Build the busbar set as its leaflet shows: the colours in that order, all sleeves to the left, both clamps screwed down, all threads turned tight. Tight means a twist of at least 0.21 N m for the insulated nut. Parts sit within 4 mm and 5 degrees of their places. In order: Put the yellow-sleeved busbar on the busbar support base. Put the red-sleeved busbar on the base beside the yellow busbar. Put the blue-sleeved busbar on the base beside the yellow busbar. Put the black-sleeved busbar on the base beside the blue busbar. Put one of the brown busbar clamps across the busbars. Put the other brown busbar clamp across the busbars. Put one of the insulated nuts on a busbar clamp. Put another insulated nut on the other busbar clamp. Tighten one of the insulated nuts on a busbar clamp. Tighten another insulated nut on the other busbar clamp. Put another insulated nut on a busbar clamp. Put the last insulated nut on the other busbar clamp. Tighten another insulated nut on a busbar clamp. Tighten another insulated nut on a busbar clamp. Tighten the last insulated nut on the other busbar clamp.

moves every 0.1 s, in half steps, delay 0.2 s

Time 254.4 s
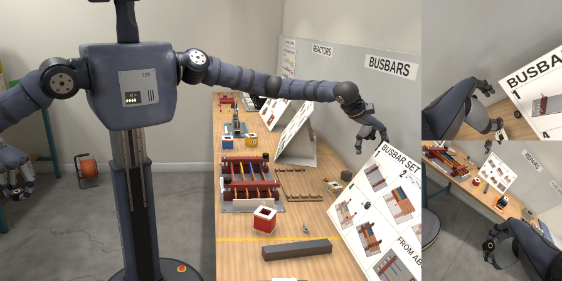C520 R392582397499600500600501496022t516527624i524563625m507563625r490543555l478542551e320570445 L630596487500600500401500487057t516489624i524417626m506417625r490460566l478461560e560558550

L499484506500498500500e497514492
Rt500515496 L499494503e499506496
hold
hold
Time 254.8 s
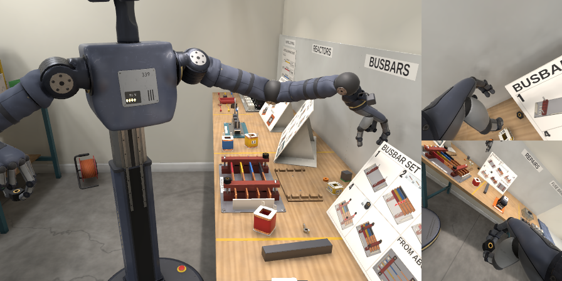C520 R392582397499600500600501496022t516527624i524563625m507563625r490543555l478542551e320571445 L630590488500600500401500486057t516489624i524417626m506417625r490460566l478461560e559562549

hold
L498498501
L490496500498504501500
L477490498498512504500e496504515
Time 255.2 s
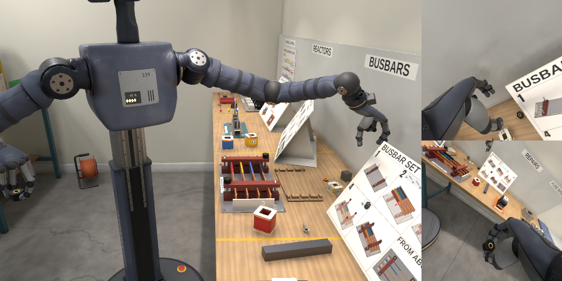C520 R392582397499600500600501496021t515527624i524563625m507564625r490543555l478542551e320571445 L630590488500600500401500486057t516489624i524417626m506417625r490460566l478461560e559561549

L459480496496520505500e492508524
L442470496495526503500e490506538
L431460498497532502500e490500543
L423454501498536501500e490496546
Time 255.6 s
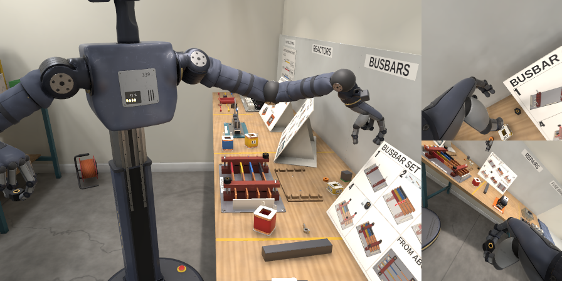C520 R392582397499600500600501496021t515527624i524563625m507564625r490543555l478542551e320570445 L625588488498600498400498494057t516489624i524417626m506417625r490460566l478461560e558562552

L419454502500538500500e489496544
Rt502515496m499493497 L420456503502536496500e490494538
L430464504503530498500
L449476503503522498500
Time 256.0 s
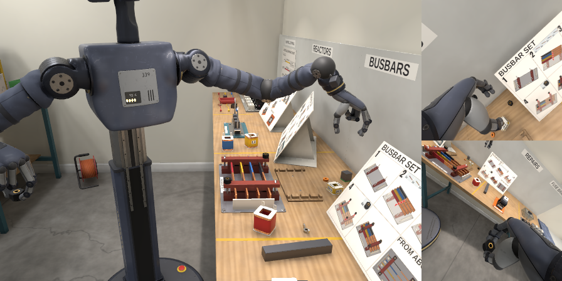C520 R392582397499600500600501496021t515527624i524563625m507564625r490543555l478542551e320571445 L608579487498600497402498520057t516489624i524417626m506417625r490460566l478461560e556562562

L472486502502512499500
L489496502
L498500501501502502500
hold
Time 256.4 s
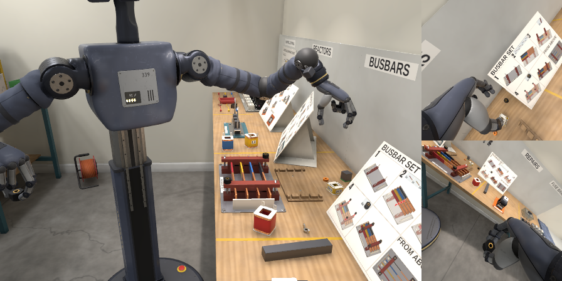C520 R392582397499600500600501496021t515527624i524563625m506563625r490543555l478542551e320571445 L597573488501600500407501537057t516489624i524417626m506417625r490460566l478461560e554561567

hold
L515518504500508500500
L531540510500520500500
L547564516498530501500
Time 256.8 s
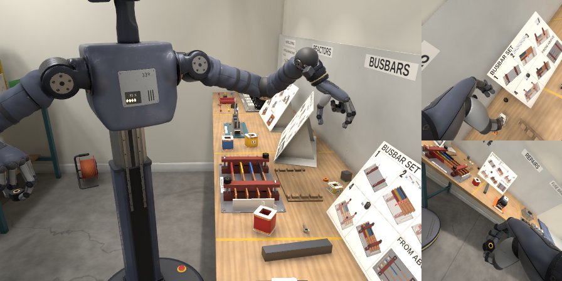C520 R392582397499600500600501496021t515527624i524563625m506563625r490543555l478542551e320571445 L597573488500600500407500537057t516489624i524417626m506417625r490460566l478461560e554561567

L559578520498538501500
L565586521500542500500
L564588520499542498500
L561590515499536498500
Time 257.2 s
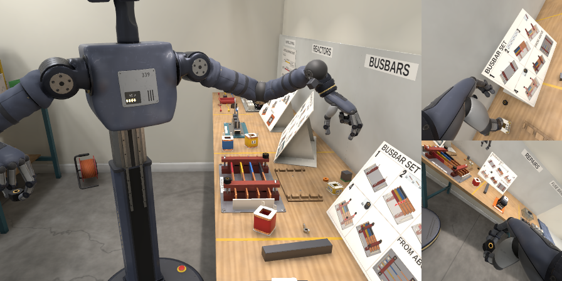C520 R392582397499600500600501496021t515527624i524563625m506563625r490543555l478542551e320571445 L608588492499600500420499560057t516489624i524417626m506417625r490460566l478461560e549568570

L554590509499528498500
L544588501499518498500
L537584494499508498500
L531580489500504500500
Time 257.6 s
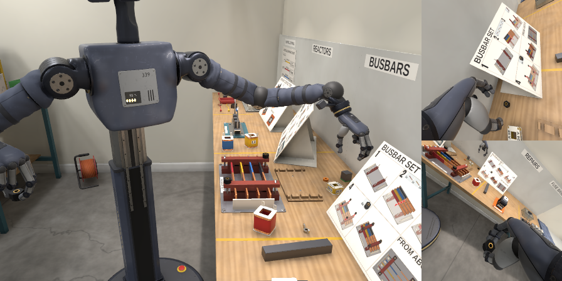C520 R392582397499600500600501496021t515527624i524563625m506563625r490543555l478542551e320571445 L621608495499600500437500578057t516489624i524417626m506417625r490460566l478461560e549573566

L526576485
L521568481
L517560479
L513550479
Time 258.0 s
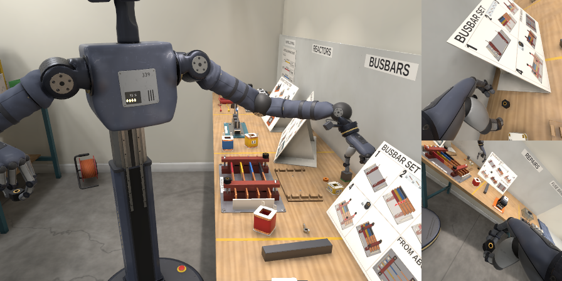C520 R392582397499600500600501496021t515527624i524563625m506563625r490543555l478542551e320571445 L628626493498600500439499580057t516489624i524417626m506417625r490460566l478461560e549578555

L509538484
L506522491
L502508496
hold
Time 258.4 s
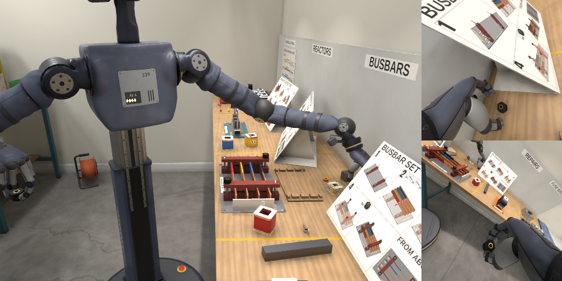C520 R392582397499600500600501496021t515527624i524563625m506563625r490543555l478542551e320571445 L630635489499600500439499580057t516489624i524417626m506417625r490460566l478461560e550580548

hold
L500520500499498498500t499495501i500504500m500504500
L501542502501498497500i500505500m500505500
L500550500t500495500m500505500
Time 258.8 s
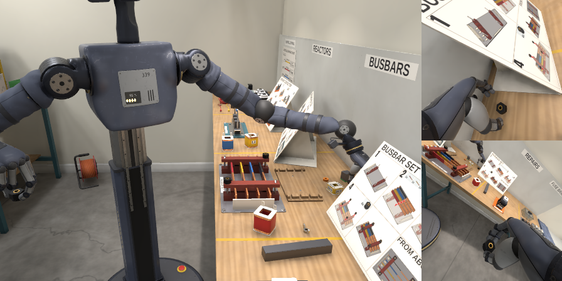C520 R392582397499600500600501496021t515527624i524563625m506563625r490543555l478542551e320571445 L631636488499600500439500579057t516489624i524417626m506417625r490460566l478461560e549581547

L500542500t500496500i500505500m500505500
L500524500499498498500t500496500i500506500m500505500
Lt500496500i500506500m500505500
L500500500t500496500i500506500m500505500
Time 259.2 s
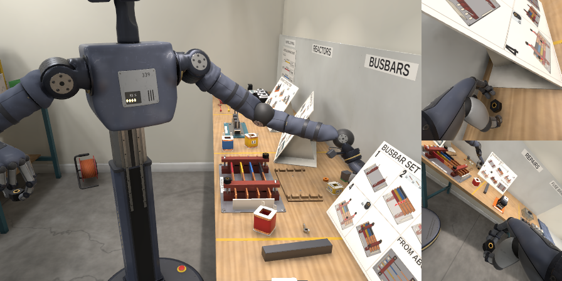C520 R392582397499600500600501496021t515527624i524563625m506563625r490543555l478542551e320571445 L631646488500600500439500579046t515483624i524422626m506423625r490460566l478461560e548582544

Lt500496500i500506500m500505500
Lt500496500i500506500m500505500
Lt500495500i500506500m500505500
Lt500495500i500506500m500505500
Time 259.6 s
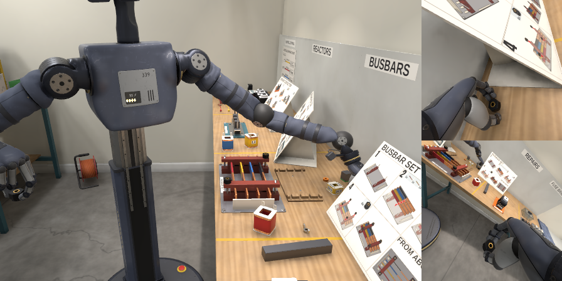C520 R392582397499600500600501496021t515527624i524563625m506563625r490543555l478542551e320571445 L631647488501600499438501578034t515479625i524431626m506430625r490460566l478461560e548583543

Lt500495500i500507500m500505500
Lt500500499i500502500m500505500
Lt500497499i499503499m500501500
Lt501490498i499505498m500502499r500500499l501500499
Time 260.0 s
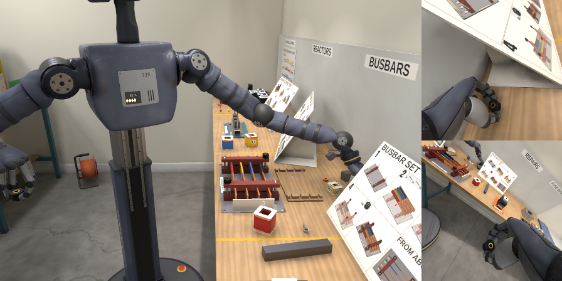C520 R392582397499600500600501496021t515527624i524563625m506563625r490543555l478542551e320571445 L631647488501600499438501578024t515475625i524437626m506435625r490460566l478461560e548583543

Lt502483497i499508498m500504498r500500497l501500497
Lt502481495i498509497m500507497
L498494501i498510497r500500497l501500497
L498472501i498512496m500508497r500500497l501500497
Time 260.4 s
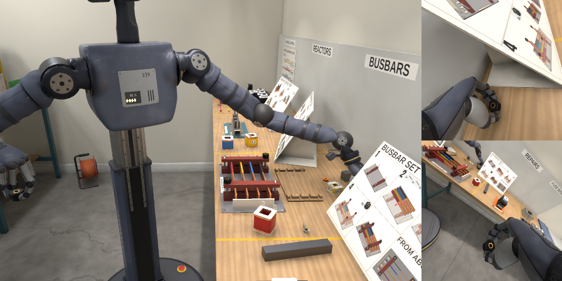C520 R392582397499600500600501496021t515527624i524563625m506563625r490543555l478542551e320571445 L631647488501600500438501578022t515474625i524437626m506437625r490460565l479461558e548583543

L498444504t502486497i498511497m500506498
L488420515t502488497i498509497m500505498r500500497l500500498
L473408528l500500498
L448410537t503486497r499500497l500499498
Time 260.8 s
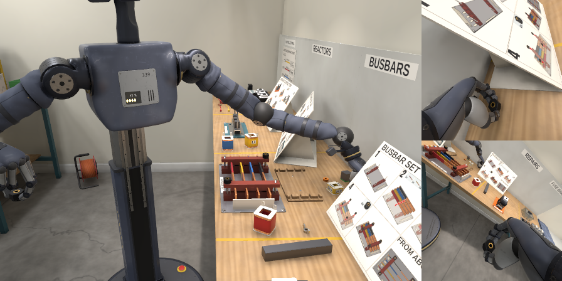C520 R392582397499600500600501496021t515527624i524563625m506563625r490543555l478542551e320571445 L630640489501600500438501578021t514473624i525437626m506437625r491460561l480461555e548582547

L425420539t503485496i498510497m500506498
L403438539t503483496i498511497r500499498l500499499
L389454536t503482495m500507497l500499499
L388462535r500499499e440512572
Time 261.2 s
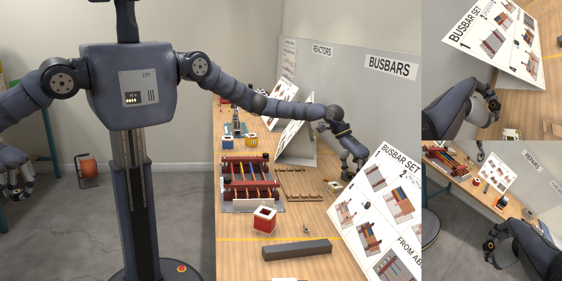C520 R392582397499600500600501496021t515527624i524563625m506563625r490543555l478542551e320571445 L617620497502600499438501578021t514473624i524438626m506437625r490460558l479460552e543576573

L394466533r500499499l500499499
L417474527
L443482519
L471492510r499499499
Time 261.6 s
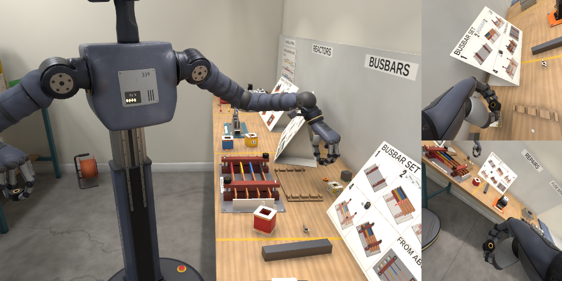C520 R392582397499600500600501496021t515527624i524563625m506563625r490543555l478542551e320570445 L593611504502600499438502578020t514473624i524438626m506438625r490459557l478459551e530579587

L491498504t503485496i498510497m500505498
Lt503487497i498509497m500504498r499499499
hold
hold
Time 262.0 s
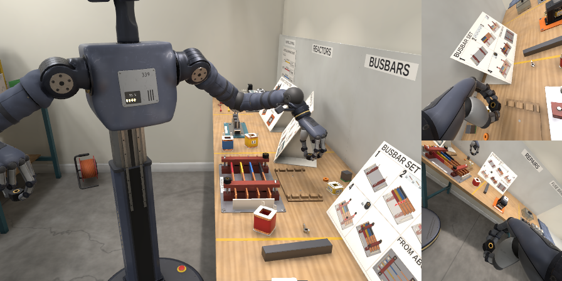C520 R392582397499600500600501496021t515527624i524563625m506563625r490543555l478542551e320570445 L588609506501600499438501578021t514473624i524438626m506437625r490458556l478459551e528580588

hold
L478484493500520500500
L456468481500540500500
L437454475501556502500
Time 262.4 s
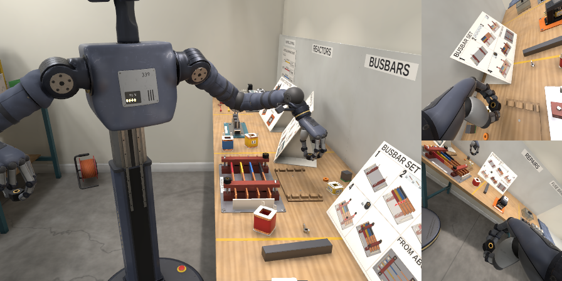C520 R392582397499600500600501496021t515527624i524563625m506563625r490543555l478542551e320570445 L587609506501600499440501580021t515473625i524437626m506437625r489457556l478459551e528580588

L425444471501568502500t503486496i498510497m500505498
L420440467500572500500t503484496i498511497m500506498
L420440467498572501500t503482495
L420440467499572503500i498512496
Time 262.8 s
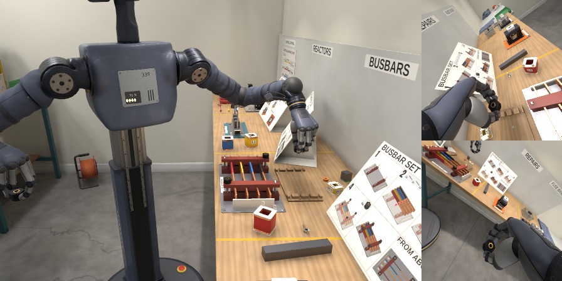C520 R392582397499600500600501496021t515527624i524563625m506563625r490543555l478542551e320570445 L571597499501600500487500599021t515473624i524437626m506437625r489457556l478459551e533573589

L424444469501570502500
L438454477501556502500
L458468485499538503500
L478482493498520501500
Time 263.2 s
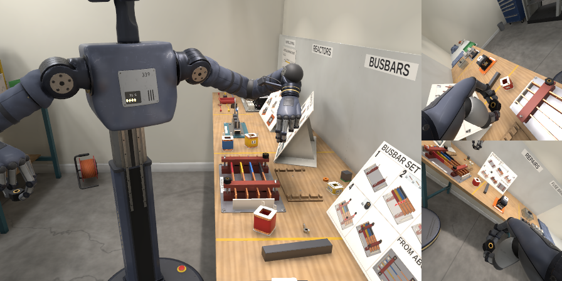C520 R392582397499600500600501496021t515527624i524563625m506563625r490543555l478542551e320570445 L556586493501600500533500595020t515473624i525438626m506437625r489457556l478459551e541566585

L492494498500508500500
hold
hold
hold
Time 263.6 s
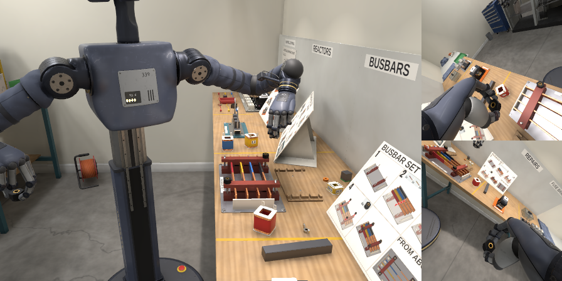C520 R392582397499600500600501496021t515527624i524563625m506563625r490543555l478542551e320570445 L551583491500600500545500589020t515473624i525438626m506437625r489457556l478459551e545561583

hold
B500500504
Rt503514497i498491497 B500500511
Lt505483495 B500500520
B500500528
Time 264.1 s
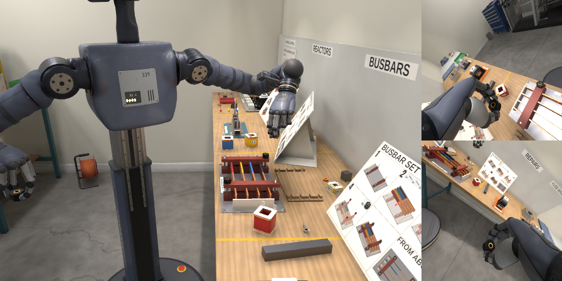C520 R393582396500600500600500498021t515527624i523563625m506563625r490543555l478542551e321571443 L552583493500600500544500590020t515473624i525438626m506437625r489457556l478459551e545561584

R503500501 B500500535
L501500502 B500500542
Rt501515496 B500500548
B500500555
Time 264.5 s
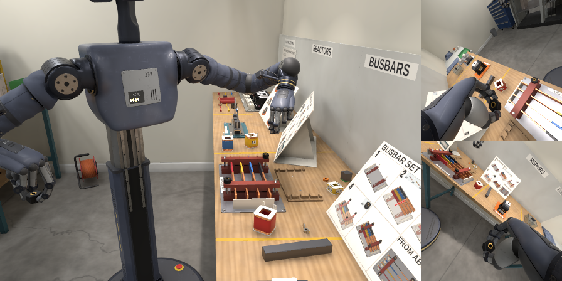C520 R405582394499600500600501506022t516526624i523563625m506563625r490543555l478542551e327570436 L554583504500600500536500593021t516473624i525437626m506438625r489457556l478459551e540561592

B500500560
R503498501 Lt502483495 B500500565
L499500503 B500500570
B500500574
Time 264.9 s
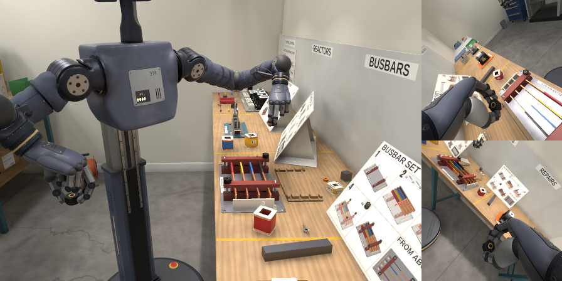C520 R431582393499600500597501526022t516526624i523563625m506563625r490543555l478542551e348570417 L556583530500600500517500599021t516473624i525437626m506438625r489457556l478459551e523561616

B500500577
B500500579
B500500581
B500500581
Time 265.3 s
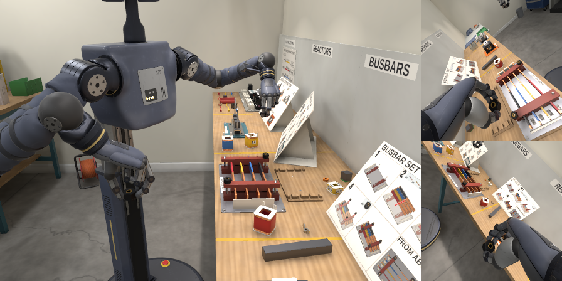C520 R458582397499600500589501545022t516526624i523563625m506563625r490543555l478542551e368570405 L551583557500600500496500600020t515473624i525438626m506438625r489457556l478459551e505562631

Rt500515496 B500500582
B500500581
B500500580
B500500577
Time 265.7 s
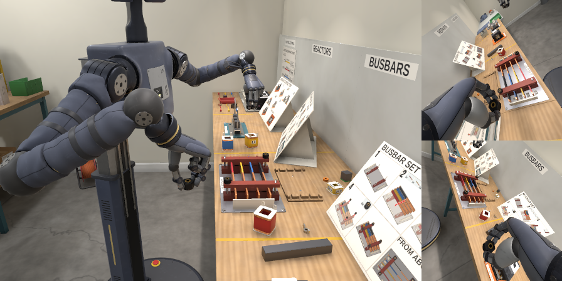C520 R492582411499600500573501568021t515526624i523563625m506563625r490543555l478542551e408570394 L537583591500600500468500595020t515473624i525438626m506438625r489457556l478459551e468562651

B500500574
B500500570
B500500565
B500500560
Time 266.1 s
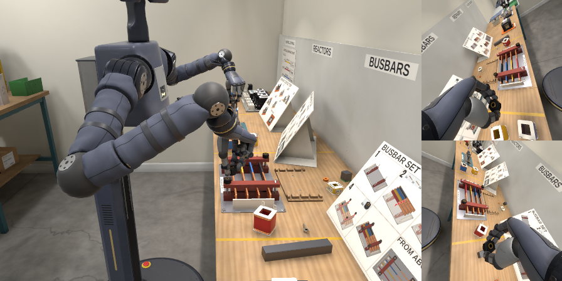C520 R514582428499600500558501582021t514526624i523563625m506563625r490543555l478542551e431570393 L521583613500600500450500587020t515473624i525438626m506438625r489457556l478459551e445562657

B500500555
R499500498 B500500549
B500500542
L502498499 B500500534
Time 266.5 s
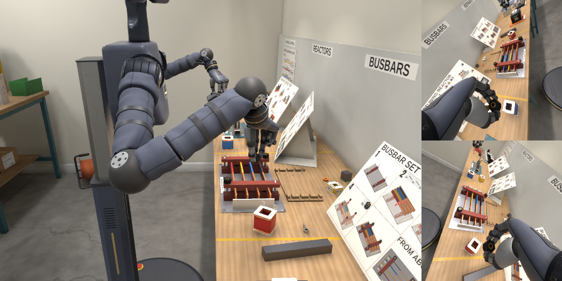C520 R531582447500600499540501591021t514526624i523563625m506563625r490543555l478542551e460570398 L501583630500600500434500575020t515473624i525438626m506438625r489457556l478459551e414562658

R499500498 B500500527
L502500499 B500500520
B500500512
R499500498 L502500499
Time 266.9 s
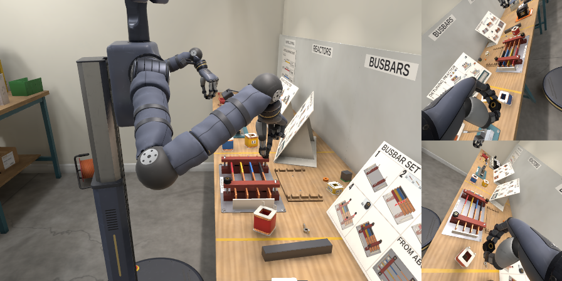C520 R537582457500600499532501595021t514526624i523563625m506563625r490543555l478542551e471570401 L492583637500600500427500569020t515473624i525438626m506438625r489457556l478459551e403561657

hold
hold
hold
hold
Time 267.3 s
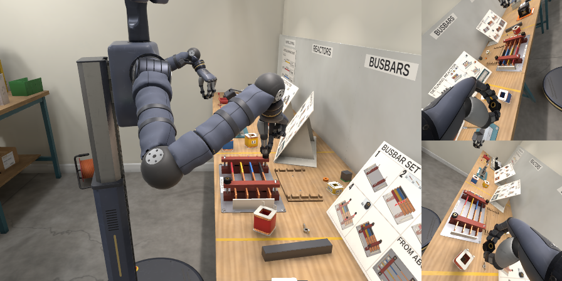C520 R538582457500600499532501595021t514526624i523563625m506563625r490543555l478542551e472570402 L491583637500600500427500568020t515473624i525438626m506438625r489457556l478459551e402561657

R499502503500496500500 L501502497
R506510513500482500500 L507510474498496501500
R512520525500464500500 L515520447497490502500
R517530537500446500500 L528532423496484501500
R520536540500440500500e564482512 L537540408496478501500
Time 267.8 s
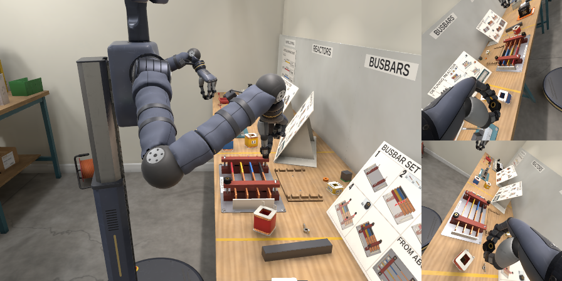C520 R538584459500600499522501598021t514526624i523563625m506563625r490543555l478542551e475568401 L492584633499600499425500567020t515473624i525438626m506438625r489457556l478459551e403560657

R516526530502454499500e553504522 L530534427496480501500
R508516519502470499500e532510519 L521522457497486499500e520454518
R502510513500480500500 L514514471499488498500e521440517
R502508513500482500500 L513514472499488498500e524448515
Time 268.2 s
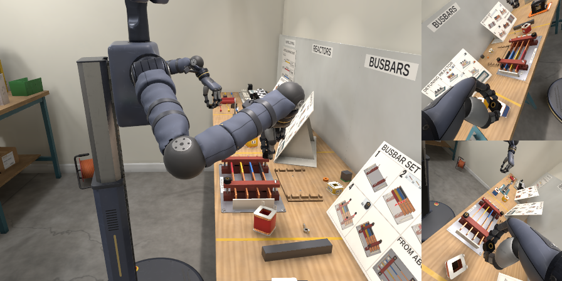C520 R542590466500600500485500599021t514526624i523563625m506563625r490543555l478542551e486566404 L499592617498600496417501556020t515473624i525438626m506438625r489457556l478459551e407551661

R503510512502482499500 L514514474499488498500e526484507
R508512512502482499500 L516514474500490500500e521542498
R506510513500484500500 L517516472498490501500e525572490
R506512515498478501500 L520520465500486500500e532586483
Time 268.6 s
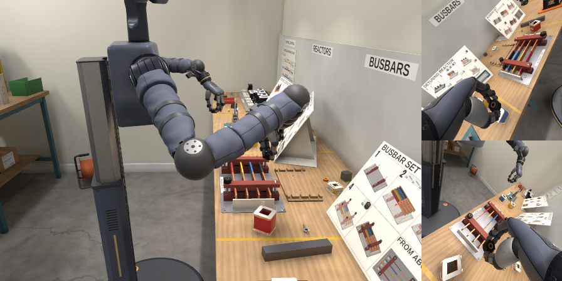C520 R543592469501600500470500596021t514526624i523563625m506563625r490543555l478542551e491569408 L502595611499600496412501548020t515473624i525438626m506438625r489457556l478459551e412548663

R510522529500460500500e546512536 L531536443500472500500e559626462
R517532539500444500500e563500544 L546548414502458499500e589658435
R523538545500434500500e570490550 L548552393502452499500e604656408
R524540546501430502500e571484556 L540548381502450499500e600638384
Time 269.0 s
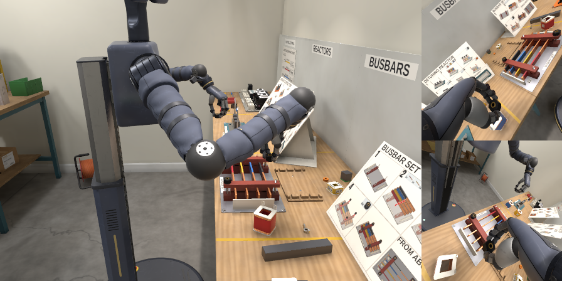C520 R544596474500600500448500585021t514526624i523563625m506563625r490543555l478542551e501571416 L508602600499600495405501533020t515473624i525438626m506438625r489457556l478459551e425575654

R521540546501430502500e570480561 L519544374503454498500
R519538545502430499500e564478563 L499538370503460498500
R517538546502430499500e562476567 L487534376502466496500
R518540548500430500500e557472570 L483534389502470496500
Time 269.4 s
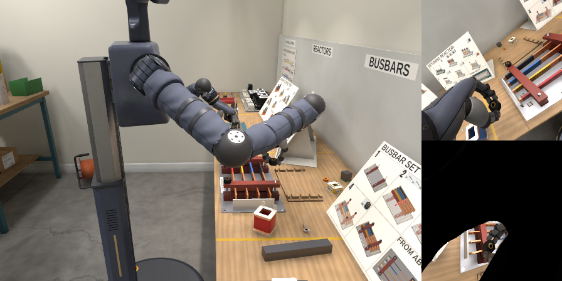C520 R549604483499600500415499553021t514526624i523563625m506563625r490543555l478542551e513568426 L515611577501600497400501502020t515473624i525438626m506438625r489457556l478459551e441596635

R519546550500430500500e553470575 L488542429502482499500
R520552547500434500500e546470575 L494546470502494499500
R512552533499454498500e530480555 L498532494
R503548515501478497500e513490527 L498514501
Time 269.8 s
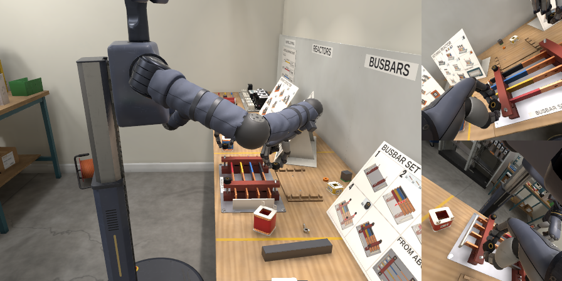C520 R553614494499600501400499501021t514526624i523563625m506563625r490543555l478542551e526562442 L512619554503600498402503480020t515473624i525438626m506438625r489457556l478459551e447609611

R498532501502494499500e506492508
R501512497e502496503 L499500498500500500500
Re501498502
R498500501500500500500
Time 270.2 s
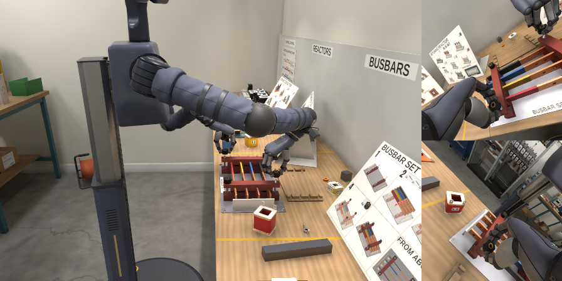C520 R555624498499600500402499480021t514526624i523563625m506563625r490543555l478542551e530559450 L512624553504600499402503480020t515473624i525438626m506438625r489457556l478459551e445609611

hold
hold
R499506498 L500504500500498500500
R499512498 L500510500
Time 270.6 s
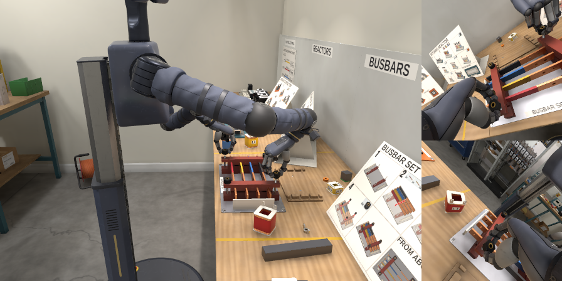C520 R555624498499600500402499479021t514526624i523563625m506563625r490543555l478542551e530558450 L512624553504600499402503480020t515473624i525438626m506438625r489457556l478459551e445609611

R499516498 L500516500
R500518500 L498520501
R498514501 L498514501
L500508500
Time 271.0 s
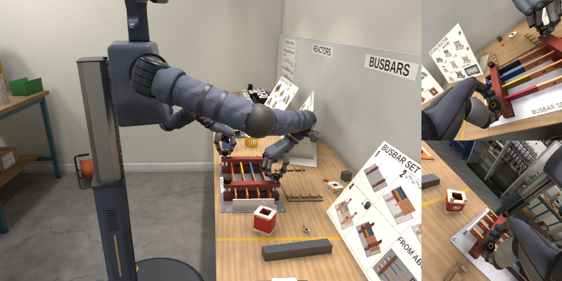C520 R555627498499600501402499480021t514526624i523563625m506563625r490543555l478542551e530560450 L512626553504600499402503479020t515473624i525438626m506438625r489457556l478459551e444609611

Rt502516496i500492498m500496499
hold
hold
R500502500499516503500 L500500500499516498500
R500502500501536502500 L502500499499538498500
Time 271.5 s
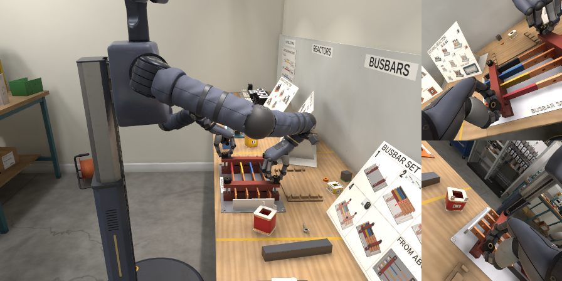C520 R555628498500600501402500480021t515526624i524562625m506562625r490543555l478542551e530560450 L512628553504600499402503479020t515473624i525438626m506439625r489457556l478459551e443609611

R498502501500566500500 L502502499500568500500e512460581
R498502501500590500500e475506442 L502502499500592500500
R500502500500602500500 L503502498500602500500
R501502502500604500500 L501502497500602500500t502483496i497512496m500503499
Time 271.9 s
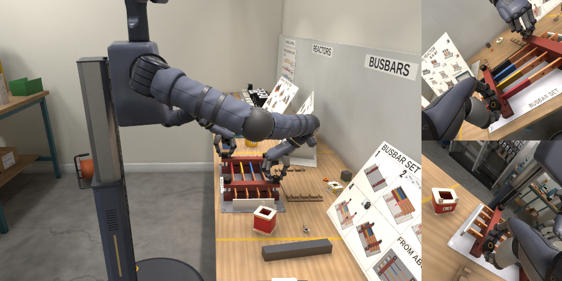C520 R555628498500600501401500516019t513527624i524562625m506561624r490543555l478542551e527562443 L512628553503600497402504517020t516473624i525438626m506439625r489457556l478459551e445601627

R501502502503604501500t505515496e452498419 L501502497498602501500
R500502500502604499500 L501502497498602501500
R502502499500606500500 L499502498498600501500
R502502499503604501500 L499502498498598501500e564466491
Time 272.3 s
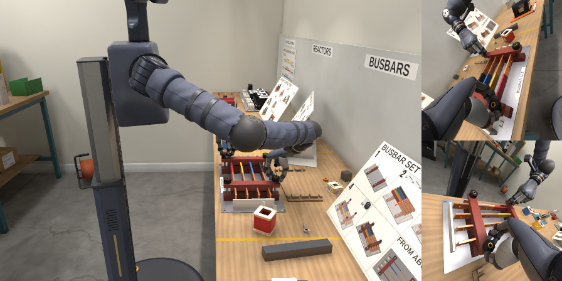C520 R556628498500600500434500575019t513527624i524562625m506561624r490543555l478542551e520562430 L512628552501600497434503575020t515473624i524438626m506439625r489457556l478459551e453588639

R502502499502592499500 L498502497498598501500
R502502499502582499500t505515496i497491497 L498502497498598501500
R500502500502574499500 L498502497498598501500
R500502500500568500500 L496502498500602500500
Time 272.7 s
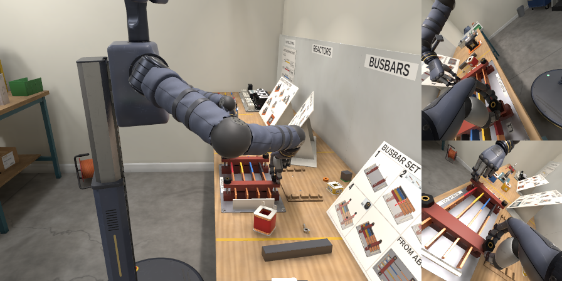C520 R556628498501600500503500600019t513528624i525563625m506561624r490543555l478542551e509559416 L512628552498600497503503600020t515473624i524437626m506438625r489457556l478459551e467580639

R500502500500566500500 L496502498500604500500
R500502500500566500500 L496502498500604500500
R498502501500576500500e483540504 L494500499500604500500
R500502500499586498500 L494500499500602500500e563460433
